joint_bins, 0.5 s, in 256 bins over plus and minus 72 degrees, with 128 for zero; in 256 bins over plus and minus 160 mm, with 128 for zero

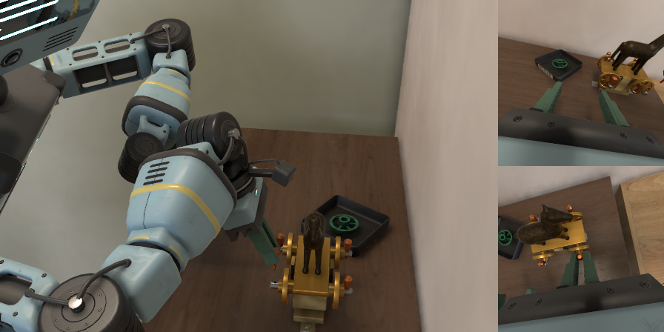R joints 122 35 -74 105 70 -100 -106, 575 -161 141, 42 -6 -91, -16 -99 0, 11. L joints 132 20 -108 125 -154 87 105, 544 22 100, 90 -12 -42, -15 -99 -4, 69. Torso joints 346. Base. Camera 523 -938 761, 2 86 -51, 100 -3 0

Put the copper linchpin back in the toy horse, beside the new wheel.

126 126 125 128 125 131 130 15 130 134 127 131 126 125 129 159 127 128 128 128
